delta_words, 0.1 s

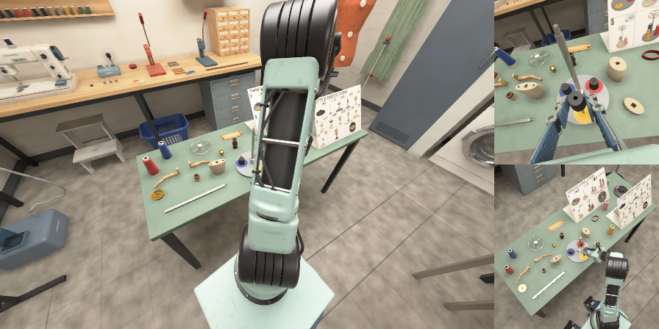R 64 561 582, -41 71 58, 82 1 57, 34. Base. Camera 705, 0 74 67, 100 0 0

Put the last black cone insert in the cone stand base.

R left 1 down 20 near 1 ccw 2 close 34 B500500500
